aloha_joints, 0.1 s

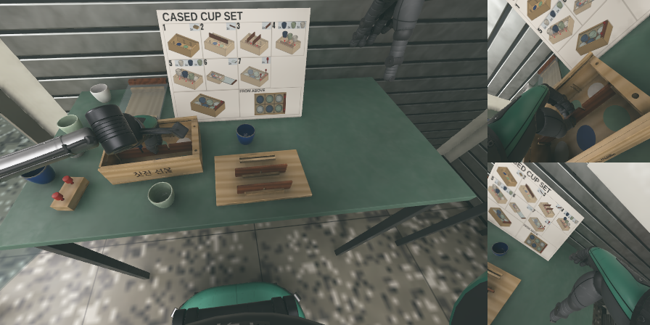R joints 1 118 26 121 96 -61 46, 477 -273 1091, 0 0 -100, 100 0 0, 96, tips 15 -12 123, 21 106 124, 4 106 125, -13 107 122, -28 104 102. L joints 68 56 -75 119 28 -76 68, 521 187 839, 9 12 -99, -99 -4 -9, 0, tips 15 -40 124, 24 -54 125, 7 -54 126, -9 -41 57, -21 -39 54. Torso joints 219. Base. Camera 146 -9 1258, 58 -8 -81, -10 -99 2
[1.180, 0.981, -1.309, 2.084, 0.493, -1.331, 1.178, 0.00, 0.015, -0.040, 0.124, 0.024, -0.054, 0.125, 0.007, -0.054, 0.126, -0.009, -0.041, 0.057, -0.021, -0.039, 0.054, 0.016, 2.053, 0.447, 2.110, 1.678, -1.067, 0.797, 1.00, 0.015, -0.012, 0.123, 0.021, 0.106, 0.124, 0.004, 0.106, 0.125, -0.013, 0.107, 0.122, -0.028, 0.104, 0.102, 0.219, 0.000, 0.000, 0.000]

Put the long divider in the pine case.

[1.179, 0.978, -1.318, 2.079, 0.485, -1.325, 1.186, 0.00, 0.018, -0.058, 0.116, 0.022, -0.046, 0.122, 0.006, -0.045, 0.122, -0.010, -0.041, 0.056, -0.020, -0.039, 0.054, 0.016, 2.052, 0.447, 2.109, 1.678, -1.068, 0.797, 1.00, 0.015, -0.012, 0.123, 0.021, 0.106, 0.124, 0.004, 0.106, 0.125, -0.013, 0.107, 0.122, -0.028, 0.104, 0.102, 0.219, 0.000, 0.000, 0.000]
